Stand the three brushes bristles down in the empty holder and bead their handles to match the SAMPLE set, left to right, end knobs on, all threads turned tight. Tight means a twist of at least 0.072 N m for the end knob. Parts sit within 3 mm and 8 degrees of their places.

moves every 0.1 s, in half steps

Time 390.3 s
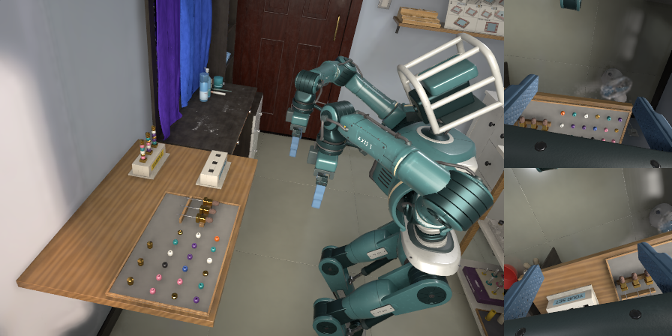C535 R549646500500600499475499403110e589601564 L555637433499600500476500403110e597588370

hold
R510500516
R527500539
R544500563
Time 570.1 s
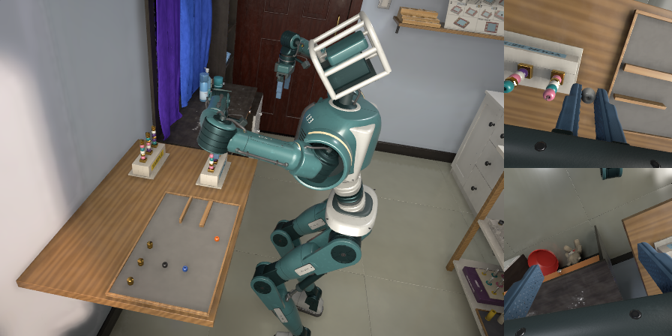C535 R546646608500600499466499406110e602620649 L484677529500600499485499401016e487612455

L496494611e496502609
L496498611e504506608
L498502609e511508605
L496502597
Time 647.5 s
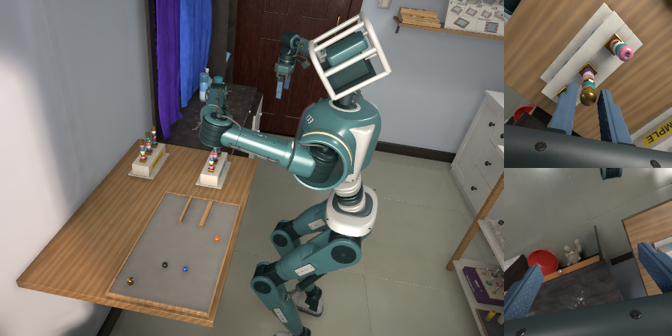C535 R546646608500600499466499406110e602621649 L480682553500600500411500455025e485624479

L500500500500396500500
L500500500500396500500e502488502
L500500500498396500500
L500500500498396500500
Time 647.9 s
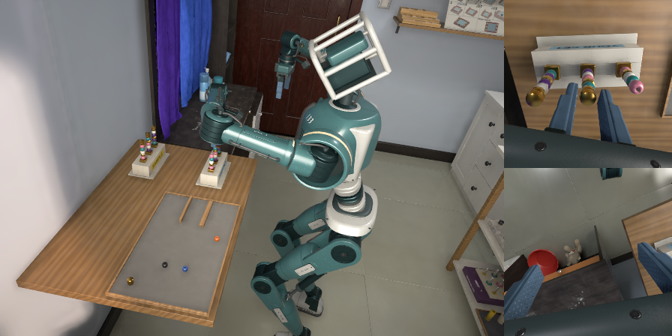C535 R546646608500600499466499406110e602621649 L480682553500600500469500405025e486622479

L500500500500396502500
L500500500500396502500e504482500
L500500500500396500500
L500498500500396500500
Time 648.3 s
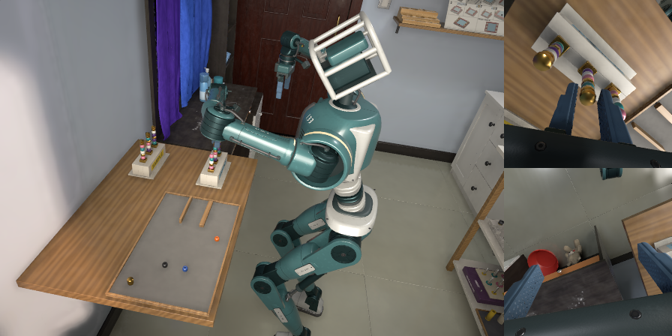C535 R546646608500600499466499406110e602621649 L480682553500600500545500411025e486619479

L500500500500396500500
L500500500500396500500e504484503
L500500500498396500500
L500500500498404500500
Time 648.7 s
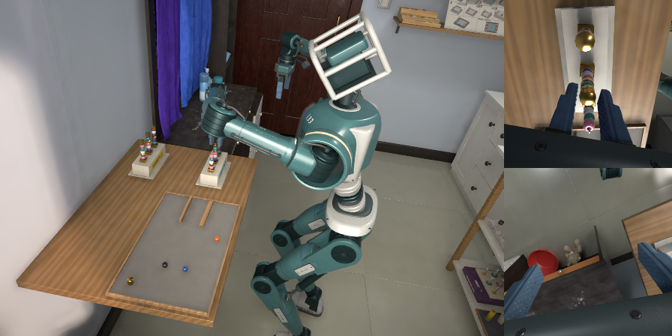C535 R546646608500600499466499406110e602621649 L481682553500600499595499468025e487616480

L500500500500440502500
hold
hold
L500500500500500500494
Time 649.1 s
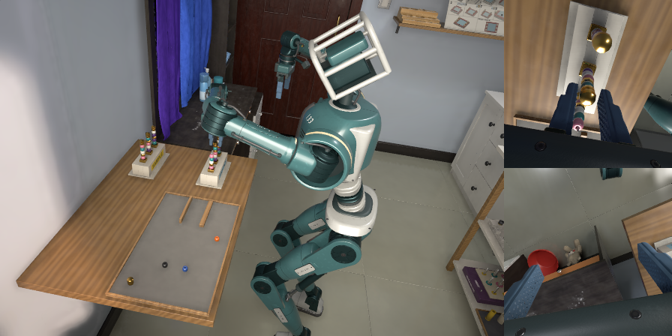C535 R546646608500600499466499406110e602621649 L481682553500600500599500485025e487616480

hold
hold
L500500500500500500494
hold
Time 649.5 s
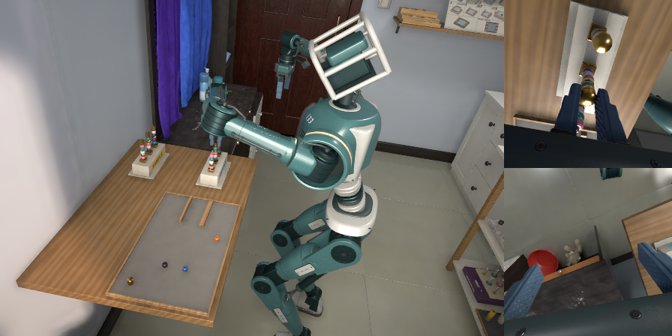C535 R546646608500600499466499406110e602621649 L481682553500600500599500485018e487616480

L500500500500500500494
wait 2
L500500500500544500500
L500500500500588498500e498508498
L500500500500604498500
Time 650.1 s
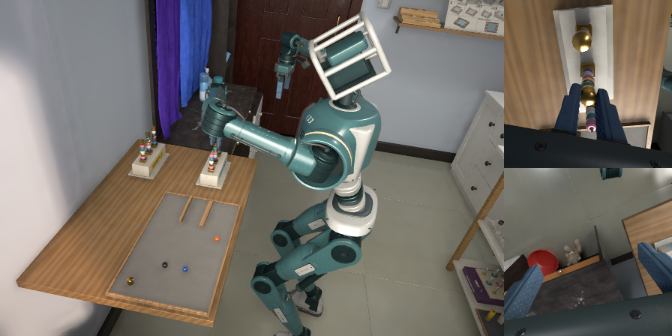C535 R546646608500600499466499406110e602621649 L480682553500600500584500446018e487617480

L500500500500604500500
L500500500500604500500
L500500500500602498500e498510498
L500500500500602498500
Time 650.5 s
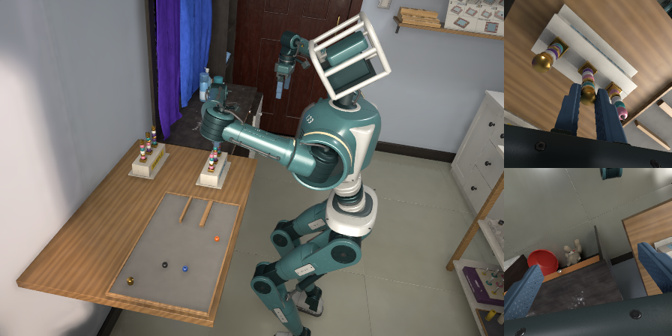C535 R546646608500600499466499406110e602621649 L480682553500600500522500402018e486620479

L500500500500604500500
L500500500502604500500e498508496
L500500500500604498500
L500500500500604498500
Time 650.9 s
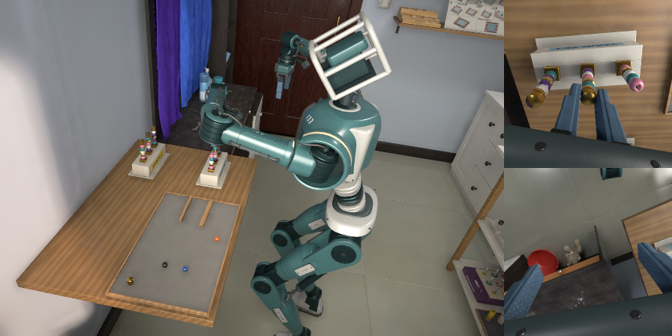C535 R546646608500600499466499406110e602621649 L480682553500600500447500415018e485622479

L502500500500604500500e498508498
L502500500502604500500
L500500500502604498500
L500500500500604498500e500506498
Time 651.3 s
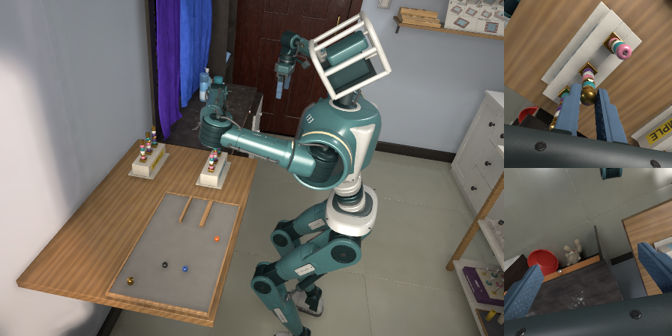C535 R546646608500600499466499406110e602620649 L480682553500600501403500477018e485625478

L500500500500604500500
L502500500500604500500
L500500500500604498500e498510502
L500500500500604498500
